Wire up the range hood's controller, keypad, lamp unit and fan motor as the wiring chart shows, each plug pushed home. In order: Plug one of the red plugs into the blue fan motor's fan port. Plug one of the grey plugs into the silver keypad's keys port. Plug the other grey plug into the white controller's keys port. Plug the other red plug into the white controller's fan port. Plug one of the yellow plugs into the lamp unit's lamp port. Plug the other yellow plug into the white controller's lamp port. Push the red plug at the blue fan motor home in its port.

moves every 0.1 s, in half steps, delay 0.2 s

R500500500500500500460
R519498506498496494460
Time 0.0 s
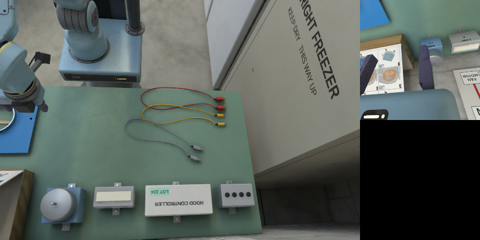C566 R428648316500600501600500504072e426568392

R546496516497488486460
R571504522497480480460
R583518526496476476472
R590530528493476473500
R591532530491476474500
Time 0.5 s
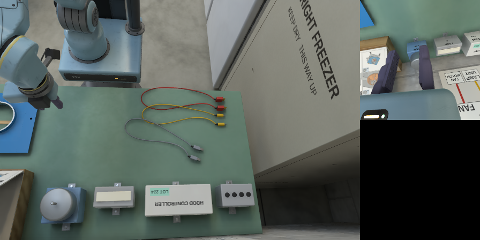C566 R442649320513599500598487517021e427567395

R592534527491474475500
R594538526491472475500
R597540528490470478500
R595538528491472480500
R597540530489470481500
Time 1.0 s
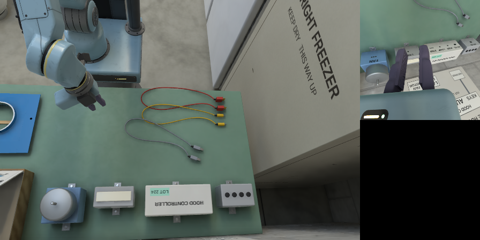C566 R467659328536593498585468542020e429567395

R597540528487470481500
R601540528488470483500
R598540527488470485500
R598540527487468488500
R598540527488466489500
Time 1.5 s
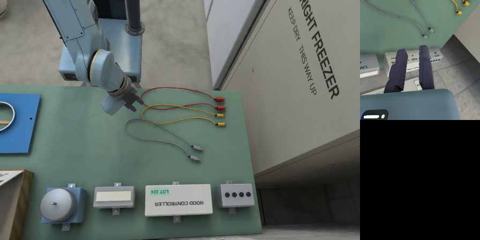C566 R493669335550586501564462567020e433570385

R598538525488468491500
R600540524487468492500
R600540524487466494500
R600540524488464496500
R600540524489464498500
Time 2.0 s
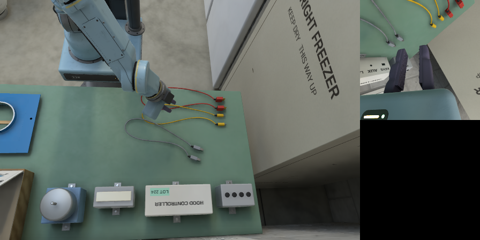C566 R519680342555583508537467587020e442579368

R598540525489466500500
R593538523492466501500
R593540523492464503500
R592544521492464503500
R586546523494466502500
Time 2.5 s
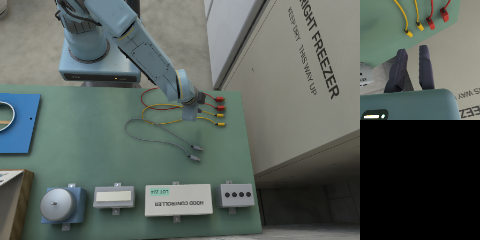C566 R545691349551584519506474596020e463591359

R571544520497472503500
R551540514497482503500
R530528508498490501500
hold
R500502500
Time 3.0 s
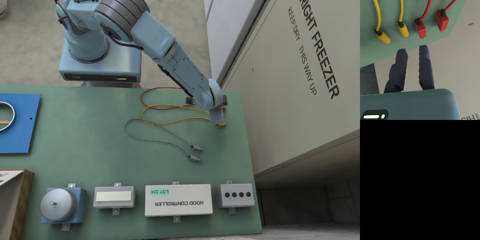C566 R562702353543586527485477596020e480604357

hold
hold
R501506504503500501500
R503514514503500503500
R505522521503500503500
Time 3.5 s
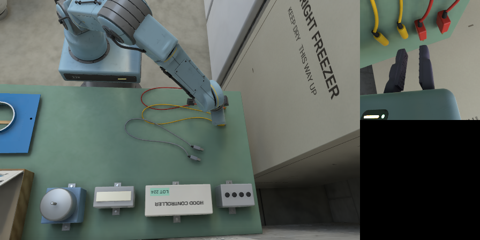C566 R562702354544586528484477596020e480605356

R506522523505500502500
R506518517
R505512509
R504508505
R503508501
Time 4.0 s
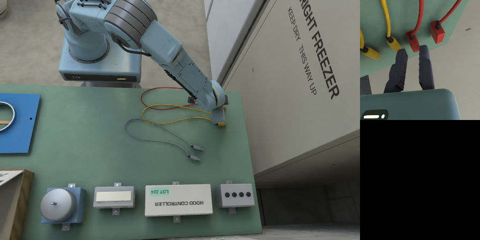C566 R563707358542586531485473595020e484608356

R503506501
hold
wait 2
R499500498
R499502496
hold
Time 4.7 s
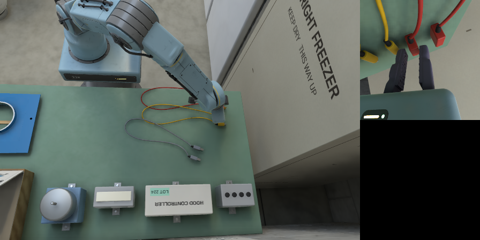C566 R564708359542586531485473595020e484608356

hold
R501500497500502500480
hold
R500500500
hold
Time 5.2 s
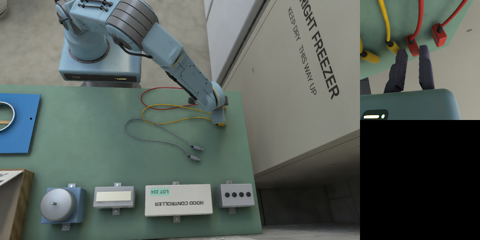C566 R564708358542586530486473595015e484609356

hold
hold
R479480488493504498500
R456458471486510496500
R432452456480518492500
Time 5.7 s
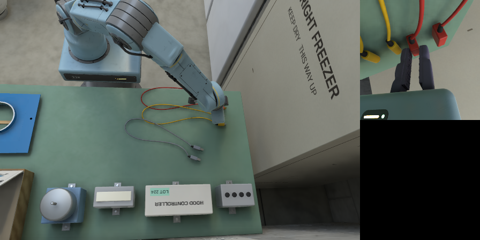C566 R563708358542586530486474596013e483607356

R420464447478522491500
R412472442476526492500
R410476443475528494500
R410480443477528495500
R407482441477530495500
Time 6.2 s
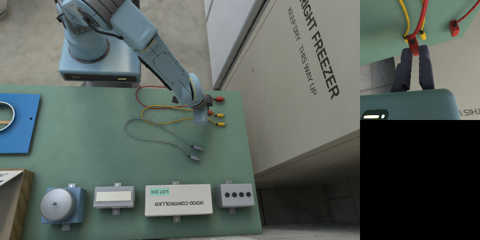C566 R543698345552586503504494600013e463591359

R406484442480532497500
R406486444481532500500
R409488445482532504500e462476518
R409490447485532505500e471480519
R408494448486534507500
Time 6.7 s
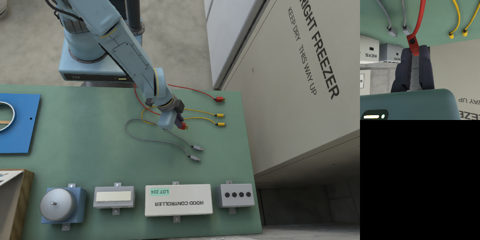C566 R518693329550582471532513594013e449584362

R411494451486534509500
R414496454489534512500
R416496455490534514500
R420498458491534518500
R423500461492532520500
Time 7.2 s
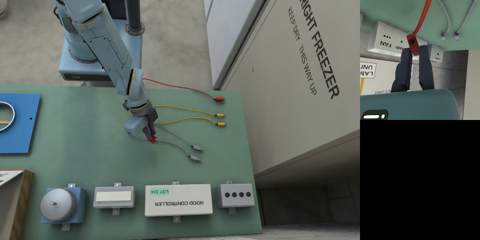C566 R494691316530580449558528577013e448579369

R428502464495532521500
R431504467495530523500e547508513
R437504471496528525500e549512508
R440504472497528527500e552518503
R442506474495526529500
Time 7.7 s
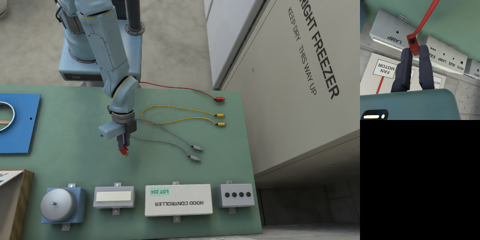C566 R473692306498579439570544556013e458580373

R445508475495524529500
R447506476496524531500
R452506479496522531500
R455506480496520531500
R455508480494520532500
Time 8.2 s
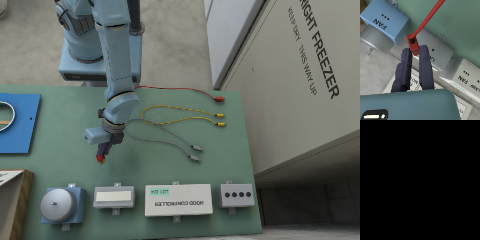C566 R459693300467573440568562539013e468585371

R457508481495520534500
R460508482495518534500
R462508482495516534500
R462510482493516534500
R464512481491516535500
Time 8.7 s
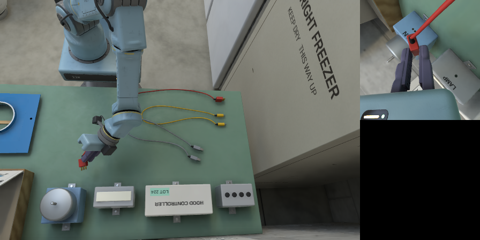C566 R447694295437556446552582525012e479596365

R466512480491514535500
R471518476493510530500
R476522474493508524500
R486514484496504514500
R496504495
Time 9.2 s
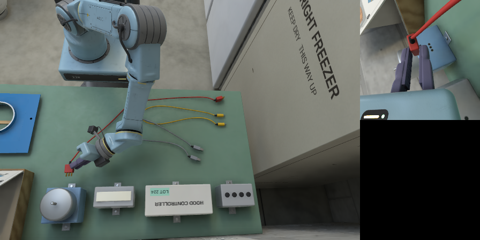C566 R436698288416527453524596513012e491618355

hold
hold
R502512495498500501500
R503524490499502503500
R504530486499500504500
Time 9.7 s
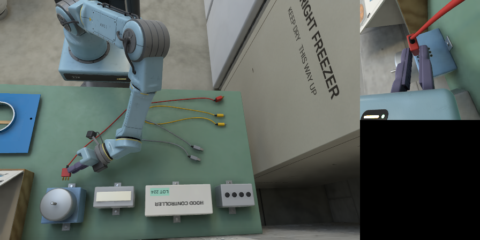C566 R435700287414523454520597511012e492620354

R502526489499500503500
R502516489
R502506487
hold
hold
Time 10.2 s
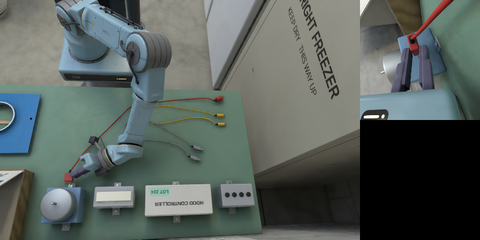C566 R436706284414521454518598510012e493627350

hold
R499500498501498502500
R501500496
R502500493499498503500
R501498491
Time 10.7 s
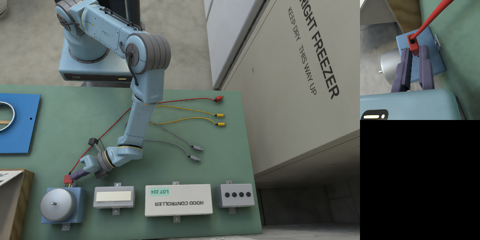C566 R436706283414520454518598511012e493627350

R499500490
R496500489
hold
hold
R498500494
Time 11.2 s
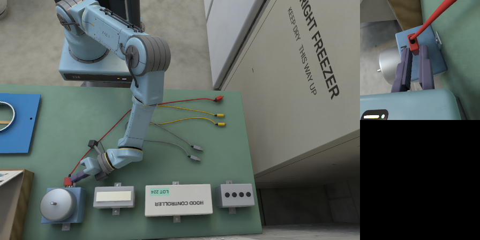C566 R436706281414519453517598510012e493628349

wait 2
R497500491
R496500489
R495500485
R496500482
R495500480
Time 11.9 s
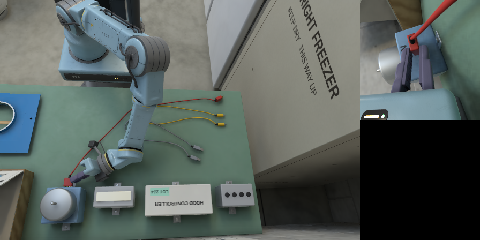C566 R436706280413519454516598510012e493629349

R495500479
hold
hold
R497500484
R499500490
R499500492
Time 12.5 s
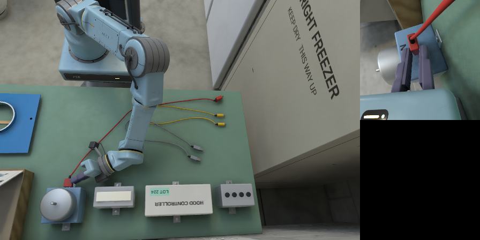C566 R436706280413519455516598510012e492629349

R497500492
hold
R498500494
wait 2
R498500494501498497510
R498500494501498497509
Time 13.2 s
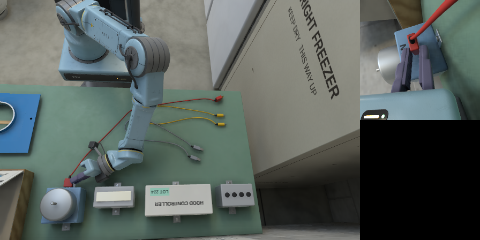C566 R436706280413519454516598510012e492629349

hold
hold
hold
hold
R510498503
R516494509501498502513
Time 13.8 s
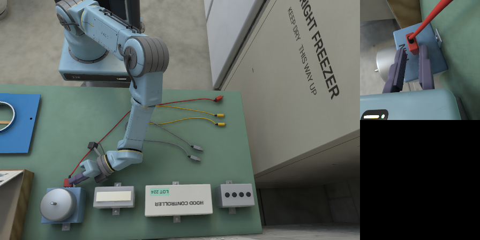C566 R436706279414520453517598510021e492628349

R515476518508494506500
R506456523516488509500
R500456525522484514500
R500468525524480515500
R501476521527478516500
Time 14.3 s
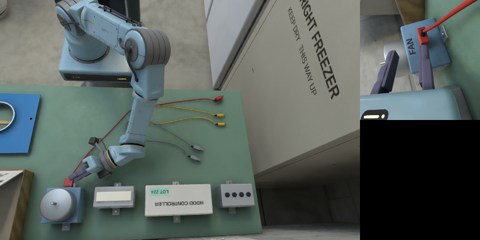C566 R439699283416520449512597519034e492620354

R500480519527478516500
R500484517526478514500
R500486517525476512500
R499488515525476512500
R500490513524476513500
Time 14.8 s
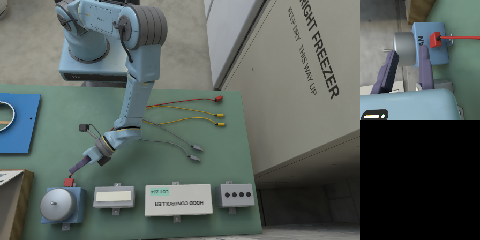C566 R439693289425523438492590543034e488609359

R500490511524474513500
R498490511524474513500
R497492510524474513500
R496494508524474513500
R496494506523474511500
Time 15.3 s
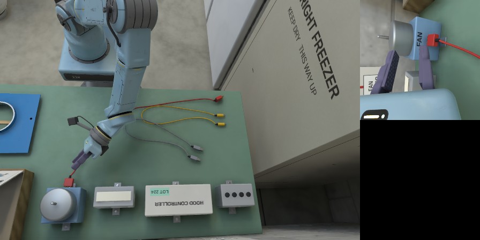C566 R439691292438530428469576558034e481600362

R495494504521472512500
R497494503521470512500
R494496502521472512500
R494496500519472512500
R493498498519470512500
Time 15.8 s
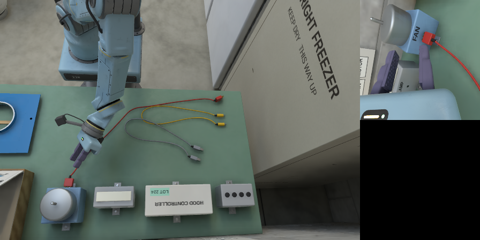C566 R438690293452539421448560561034e474594363

R493498498519470512500
R492498496519470512500
R494498494517470513500
R491500493517470513500
R491500493517470513500
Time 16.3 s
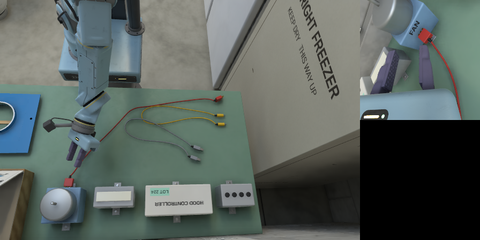C566 R436689293471550418424540551034e461587363

R488500491517470513500
R488502491516470516500
R490504489514470516500
R489504487513468514500
R487506488515468514500
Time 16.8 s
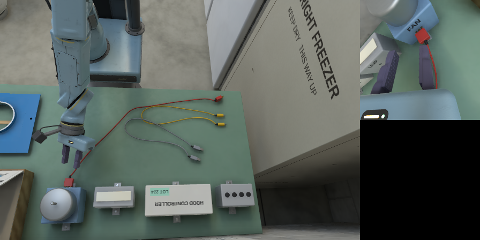C566 R434689291487560421408522532034e452584362

R487508486514470516500
R488512483514472516500
R490522478512474515500
R491526480508478512500
R495520487506486506500
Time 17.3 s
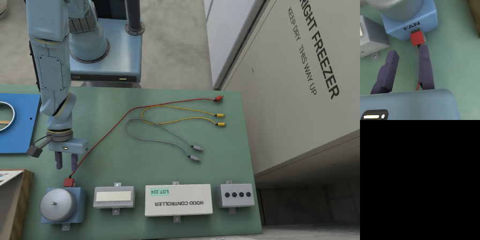C566 R431692286499569427400505506034e443585358

hold
hold
hold
R502508493e497506492
R504514486e500514483
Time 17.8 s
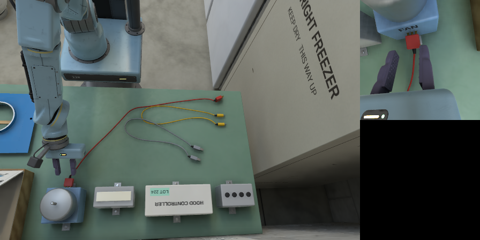C566 R430695284502571430400501498034e441586356

R504518482e504516482
R505518483e506518481
R502522487e505520479
R501524491e505518479
R501522496e504516482
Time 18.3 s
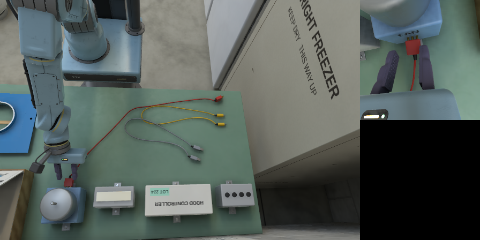C566 R430699281502571430400501498034e442590352

R499518498e504514486
R500516500e502512489
R501516502e503510490
R503510501e504506494
R504504501e504502499
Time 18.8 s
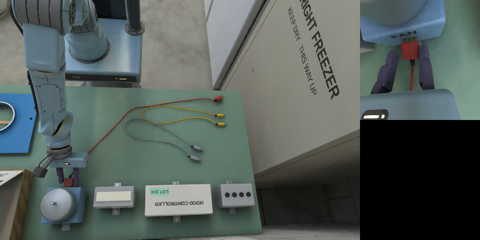C566 R431705279502571430400501498034e443594347

Re503500501
hold
hold
R502500499500500500466
hold
